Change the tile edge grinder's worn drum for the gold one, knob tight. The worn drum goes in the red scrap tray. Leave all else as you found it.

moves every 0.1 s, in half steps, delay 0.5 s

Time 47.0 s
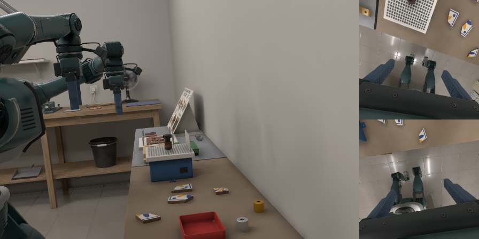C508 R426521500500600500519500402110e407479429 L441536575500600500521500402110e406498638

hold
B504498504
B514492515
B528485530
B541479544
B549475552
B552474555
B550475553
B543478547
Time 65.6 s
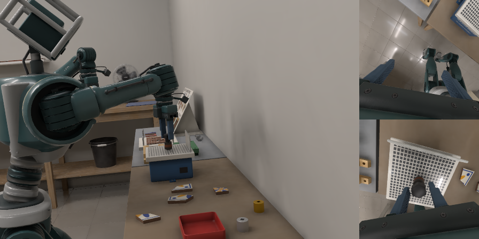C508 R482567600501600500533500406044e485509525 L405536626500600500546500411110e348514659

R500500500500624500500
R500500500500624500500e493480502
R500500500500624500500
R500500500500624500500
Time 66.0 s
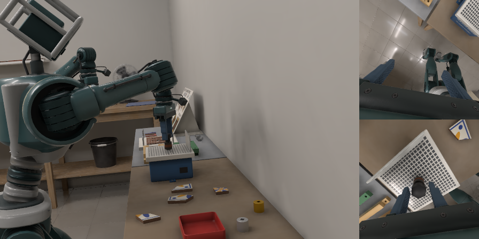C508 R482567600501600500447500415044e484506525 L405536626500600500546500411110e348515659

R502500501500624500500
R502498501500624500500
R500500500500624500500
R497500501500624500500e488478504
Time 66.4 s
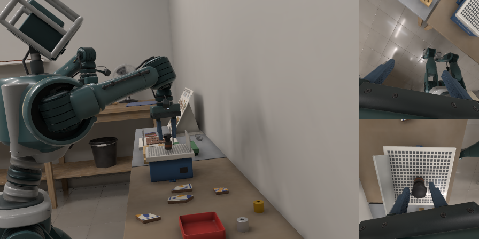C508 R482567600501600500401501489044e483502526 L405536626500600500546500411110e348514659

R500500500500624500500
R500498500500624500500
R500500500500624500500
R500500500500616500500
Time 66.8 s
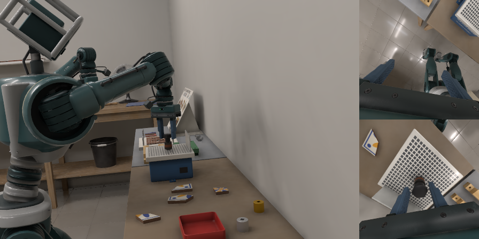C508 R483567600501600500429501571044e481499526 L405536626500600500546500411110e348515659

R500500500500602500460
R500500500500562500460
R500500500500524500460
R500500500500504500465
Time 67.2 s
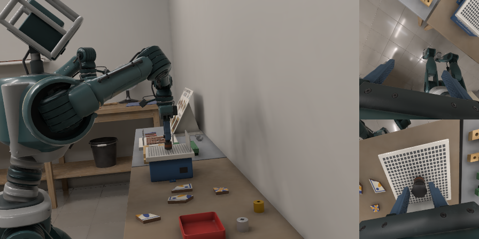C508 R483567600501600500511500599044e479495527 L405536626500600500546500411110e348515659

hold
hold
hold
hold
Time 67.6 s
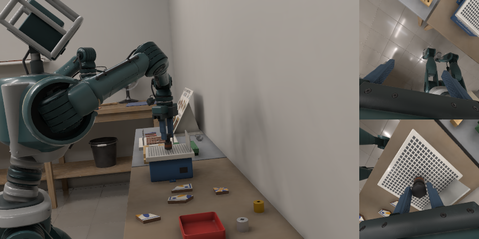C508 R483567600501600500556499583030e477493528 L405536626500600500546500411110e348515659

R501500498500456500500
R501500498500410500500e508508496
R500498500500386500500
R500500500500380500500
R500500500500376500500
R501500498500376500500
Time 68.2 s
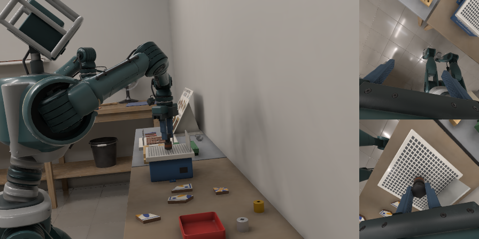C508 R483567600501600500547500588028e478493528 L405536626500600500546500411110e348515659

R501498498500376500500
R501498498500376500500
R501498498500376500500
R501498498500376500500
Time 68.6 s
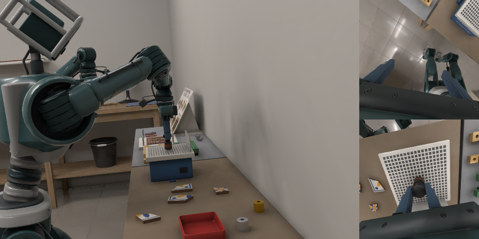C508 R482567600500600500464500593028e480497527 L405536626500600500546500411110e348514659

R501498498500376500500
R501500498502376501500
R501500498502376501500
R501500498502378501500e504508499
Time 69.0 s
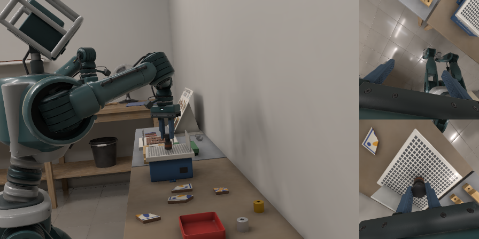C508 R482567600500600500405500530028e482501526 L405536626500600500546500411110e348514659

R501500498502378501500
R501500498502376501500
R501500498502376501500
R501500498502376501500
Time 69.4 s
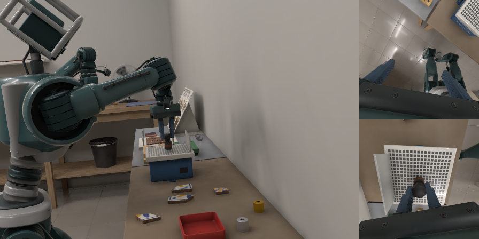C508 R482567600501600499417500445028e484505526 L405536626500600500546500411110e348514659

R501500498502376501500
R501500498500376500500
R499500497502376501500
R499500497502378501500
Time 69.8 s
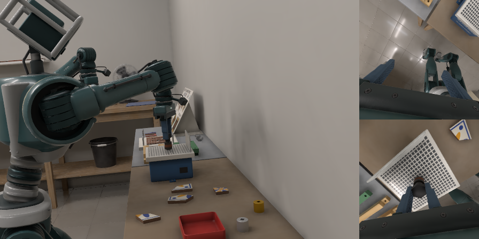C508 R482567600501600500490500400028e484507525 L405536626500600500546500411110e348514659

R499500497500390500500
R499500497500410500500
R499500497500440500500
R499500497500468500516
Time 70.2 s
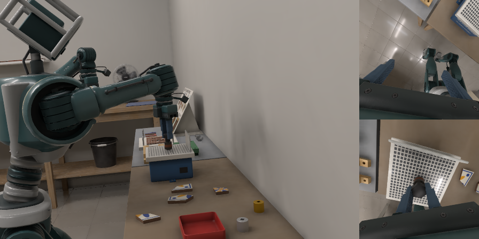C508 R482567600501600500571499430028e485510525 L405536626500600500546500411110e348514659

R499500497500486500500
hold
R499500502
R499500502500508500500
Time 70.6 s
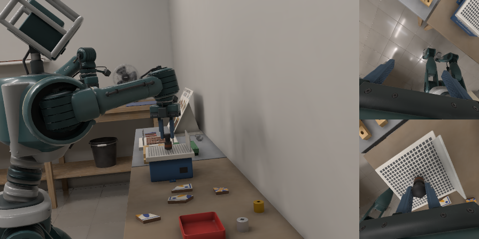C508 R482567600501600500599499487028e485511525 L405536626500600500546500411110e348514659

R500500500500542500500e498490499
R500500500500582500500
R500498500500608500500
R499500502499620502500
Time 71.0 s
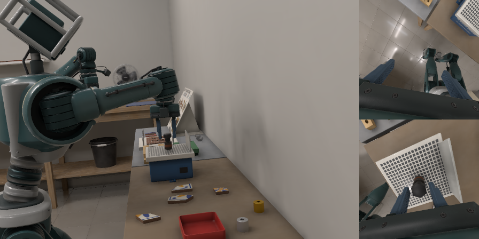C508 R482567600501600500600499494044e485511525 L405536626500600500546500411110e348514659

R500500500500624500500
R500500500500624500500
R500500500500624500500
R502500501500624500500e496484501
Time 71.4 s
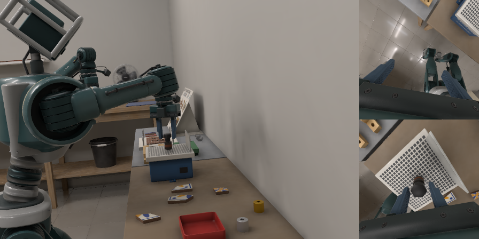C508 R482567600501600500585499447044e485510525 L405536626500600500546500411110e348515659

R500500500500624500500
R500500500500624500500
R500500500500624500500
R500500500500624500500
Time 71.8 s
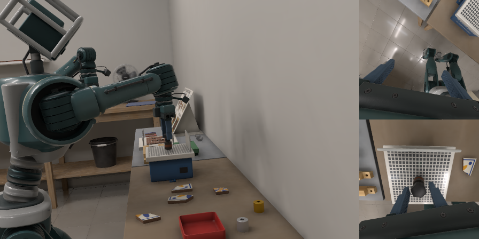C508 R482567600501600500511500401044e485508525 L405536626500600500546500411110e348515659

R500500500500624500500
R500500500500624500500e493480502
R500498500500624500500
R500498500500624500500
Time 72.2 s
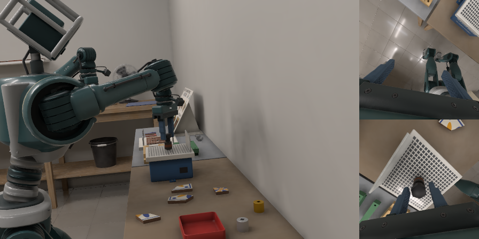C508 R483567600501600500429500429044e484505526 L405536626500600500546500411110e348514659

R500500500500624500500
R500500500500624500500
R500500500500626500500
R500500500500626500500e485476506
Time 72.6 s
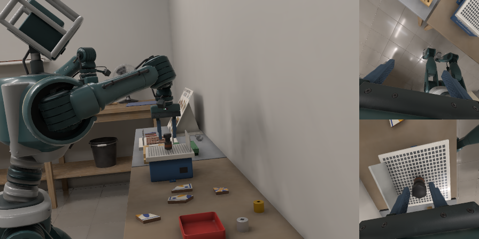C508 R483567600501600500401501511044e482501526 L405536626500600500546500411110e348514659

R500500500500624500500
R500500500500622500500
R500500500500616500500
R500500500500602500460
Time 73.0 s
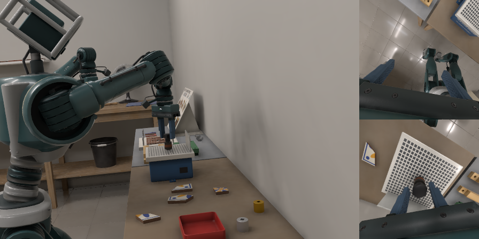C508 R483567600500600500447500585044e481498526 L405536626500600500546500411110e348514659

R500500500500562500460
R500500500499524502460
hold
hold
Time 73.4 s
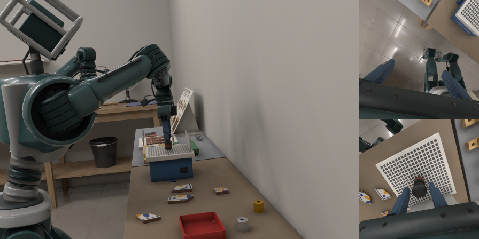C508 R483567600501600500531500595044e478494527 L405536626500600500546500411110e348515659

hold
R500500500500456500500
R500500500500410500500
R500498500500384500500
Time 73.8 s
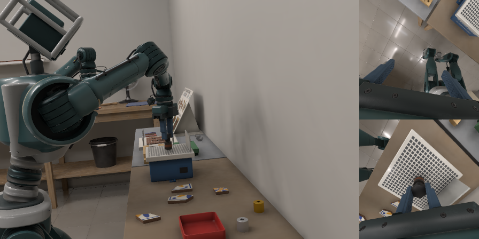C508 R483567600500600500556500583028e477493528 L405536626500600500546500411110e348515659

R500498500500380500500
R500498500500378500500
R500498500500376500500
R500498500500376500500e508512496
R500498500500376500500
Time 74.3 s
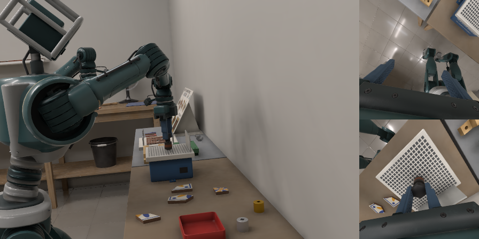C508 R483567600500600500518500598028e479495527 L405536626500600500546500411110e348515659

R500498500500376500500
R500498500502376501500
R499498497502376501500
R501498498502376501500
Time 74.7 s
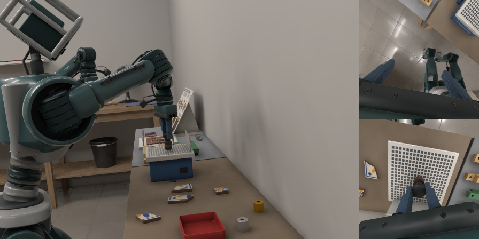C508 R483567600500600500435501576028e481499527 L405536626500600500546500411110e348514659

R500498500502376501500
R500498500502376501500
R500498500502376501500
R501498498502376501500
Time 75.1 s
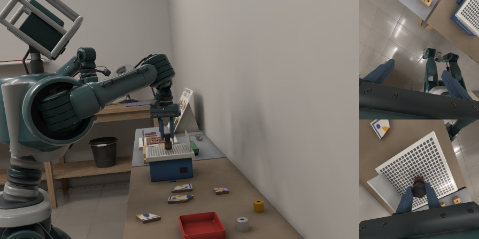C508 R482567600500600499400500498028e483503526 L405536626500600500546500411110e348514659

R501500498502376501500e504504495
R500500500502376501500
R498500499502376501500
R498500499502376501500
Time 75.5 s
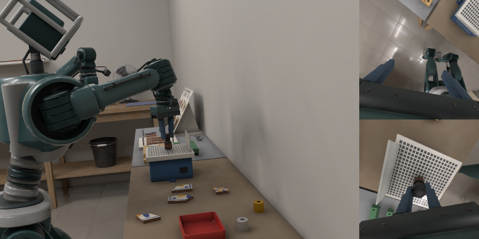C508 R482567600501600499439500420028e484506526 L405536626500600500546500411110e348514659

R498500499500376500500
R498500499500380500500
R498500499500392500500
R498500499500408500500
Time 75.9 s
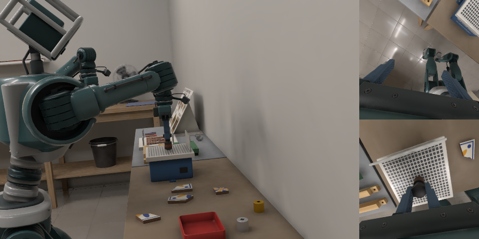C508 R482567600501600500524499403028e485508525 L405536626500600500546500411110e348514659

R498500499499438502500
R498500499499468502516
R498500499500488500500
hold
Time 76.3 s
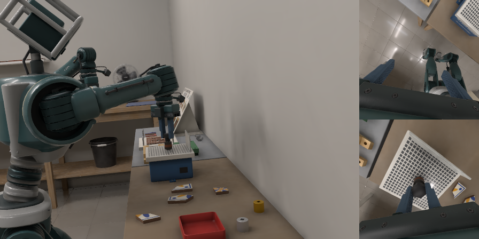C508 R482567600501600500590499456028e485510525 L405536626500600500546500411110e348514659

hold
R503500499500508500500
R500500500500542500500
R500498500499580502500
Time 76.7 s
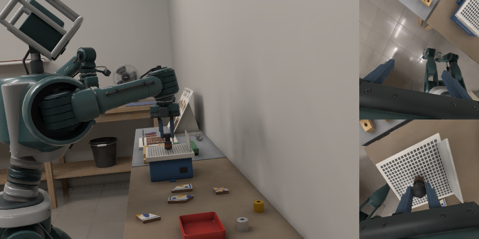C508 R482567600501600500600499493038e485511525 L405536626500600500546500411110e348514659

R500498500499608502500
R500500500500620500500
R500502500500624500500e497486503
R500500500500624500500
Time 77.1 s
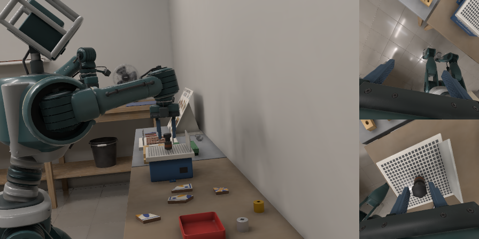C508 R482567600501600500599499488044e485511525 L405536626500600500546500411110e348514659

R500500500500624500500
R500500500500624500500
R500500500500624500500
R500498500500624500500
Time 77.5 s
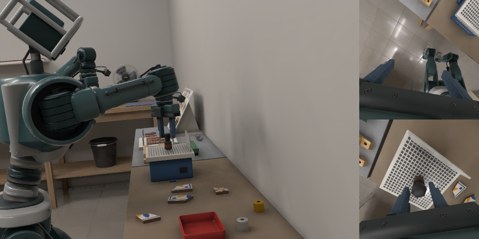C508 R482567600501600500562499422044e485509525 L405536626500600500546500411110e348515659

R499500502500624500500e494482500
R500500500500624500500
R500500500500624500500
R500500500500624500500
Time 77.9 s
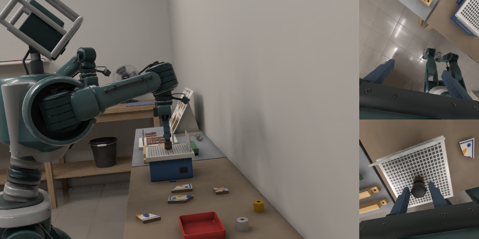C508 R482567600501600500478500402044e484507525 L405536626500600500546500411110e348515659

R500500500500624500500
R502500501500624500500
R500498500500624500500e491478501
R500500500500624500500
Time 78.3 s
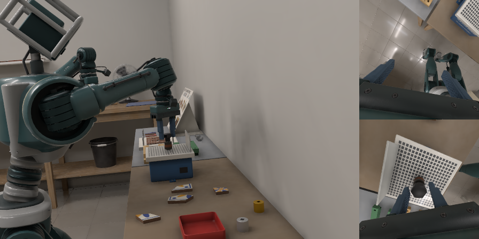C508 R482567600501600500410500456044e483503526 L405536626500600500546500411110e348515659

R500500500500624500500
R500502500500624500500
R500500500500624500500
R500500500500624500500e485476506
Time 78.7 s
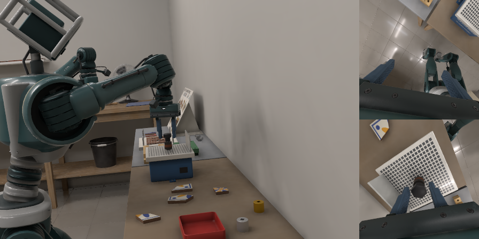C508 R483567600501600500410501543044e482500526 L405536626500600500546500411110e348514659

R500498500500616500500
R500498500500602500460
R500500500500564500460
R500500500500524500460
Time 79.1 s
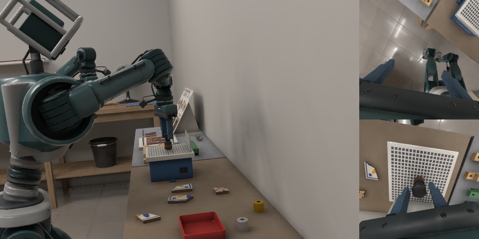C508 R483567600501600500477500597044e480497527 L405536626500600500546500411110e348514659

R500500500500504500465
hold
hold
hold
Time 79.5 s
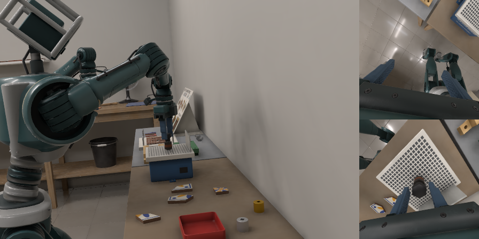C508 R482566600501600500552500585040e477493528 L405536626500600500546500411110e348514659

hold
R500500500500454500500
R500500500500410500500
R500500500500386500500
R500500500500380500500
R500500500500376500500
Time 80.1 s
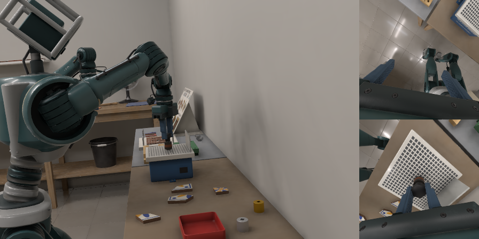C508 R482567600501600500556499583028e477493528 L405536626500600500546500411110e348514659

R500500500500376500500
R500500500500376500500
R500500500500376500500
R500500500500376500500
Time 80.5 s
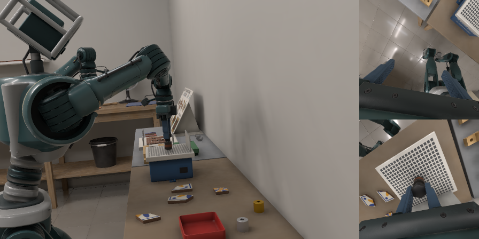C508 R482567600501600500497500600028e480497527 L405536626500600500546500411110e348514659

R500500500500376500500e503508497
R500500500500376500500
R500500500500376500500
R500500500502376501500
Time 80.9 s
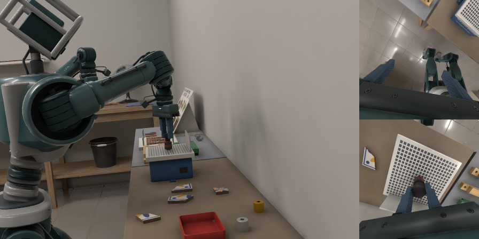C508 R482567600500600500420500560028e482501526 L405536626500600500546500411110e348514659

R500500500502376501500
R500500500502376501500
R500500500502376501500
R500500500502376501500
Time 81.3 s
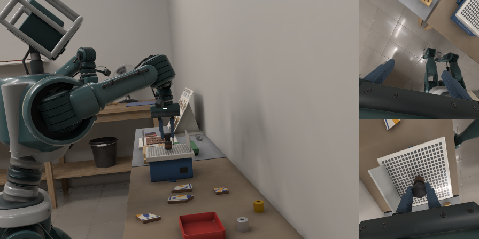C508 R482567600500600499403500475028e483503526 L405536626500600500546500411110e348515659

R498500499502376501500
R498500499502376501500
R498500499502376501500
R498500499502376501500
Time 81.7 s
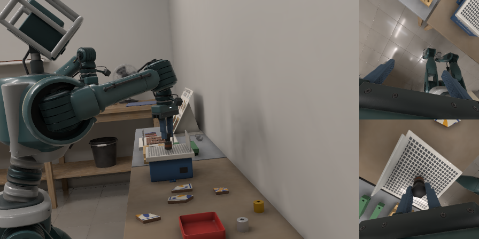C508 R482567600501600499459500409028e484507526 L405536626500600500546500411110e348514659

R498500499502380501500
R498500499500392500500
R499500497500408500500e501498496
R499500497500438500500
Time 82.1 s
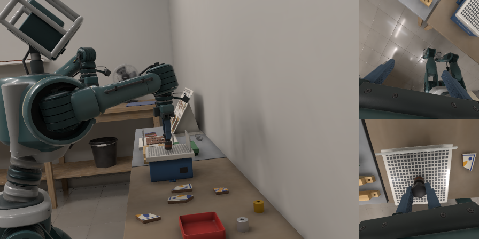C508 R482567600501600499545499411028e485509525 L405536626500600500546500411110e348514659

R499500497500468500516
R499500497499488502500
R500500500
hold
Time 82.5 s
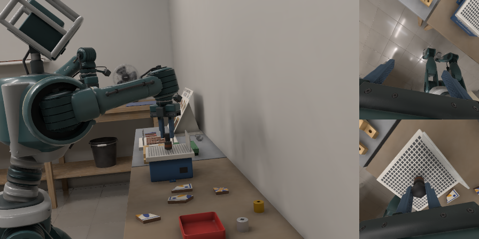C508 R482567600501600500596499472028e485511525 L405536626500600500546500411110e348515659

R500500500500508500500
R500500500500542500500
R500500500500582500500
R500500500500608500500
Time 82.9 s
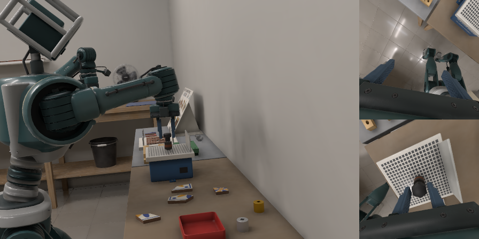C508 R482566599500600500600500494044e485511525 L405536626500600500546500411110e348515659

R500500500500618500500
R502500501500624500500
R500500500500624500500
R500500500500624500500
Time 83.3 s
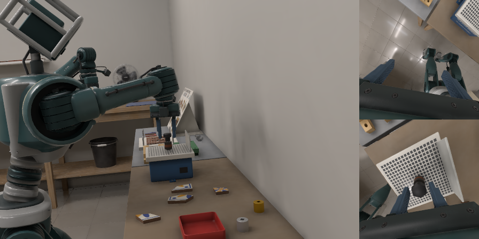C508 R482567600500600500597500474044e485510525 L405536626500600500546500411110e348515659

R500500500500624500500e496482501
R499500502500624500500
R500500500499624502500
R500500500499626502500
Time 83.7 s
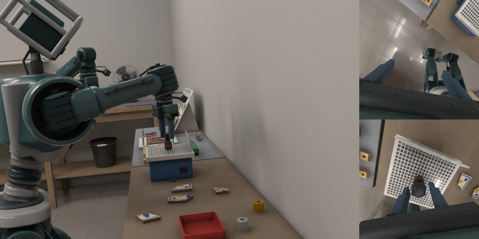C508 R482567600500600500544500410044e485509525 L405536626500600500546500411110e348515659

R502500501500626500500
R499498502500624500500
R500498500500624500500
R500500500500624500500e493480502
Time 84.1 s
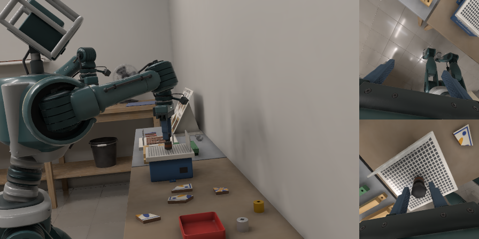C508 R482567600501600500457500410044e484506525 L405536626500600500546500411110e348514659

R500502500500624500500
R500500500500624500500
R500500500500624500500
R500500500500624500500
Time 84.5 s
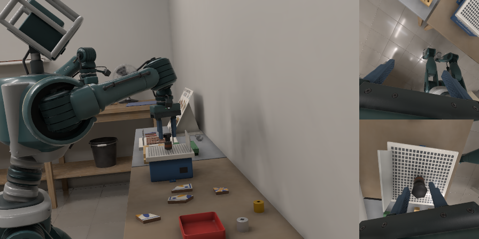C508 R482566600500600500403500477044e483503526 L405536626500600500546500411110e348514659

R500498500500624500500
R500500500499624502500e485478506
R500500500499624502500
R500500500500616500500
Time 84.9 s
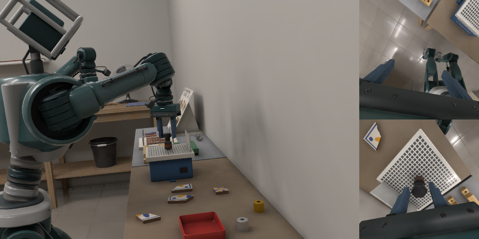C508 R482567600501600500422500562044e482499526 L405536626500600500546500411110e348514659

R500500500500602500460
R500500500500562500460
R500500500500524500460
hold
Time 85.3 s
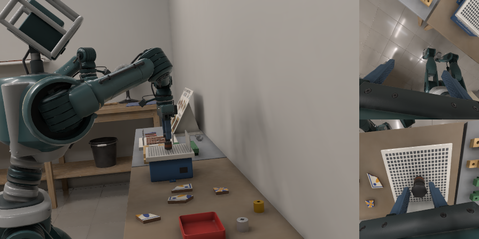C508 R483567600500600500499500600044e479495527 L405536626500600500546500411110e348515659

hold
hold
R500500500500456500500
R500500500500410500500
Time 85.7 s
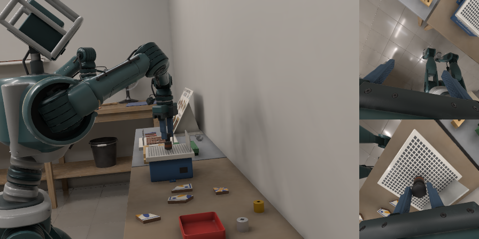C508 R483566600501600500555499583030e477493528 L405536626500600500546500411110e348515659

R500500500500386500500
R500498500500380500500
R500498500500378500500
R500498500500378500500
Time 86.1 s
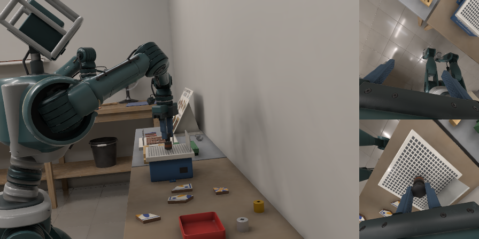C508 R483566600501600500547499589028e478493527 L405536626500600500546500411110e348515659

R500498500500378500500
R499498497500376500500
R501498498500376500500e506510496
R501498498500376500500
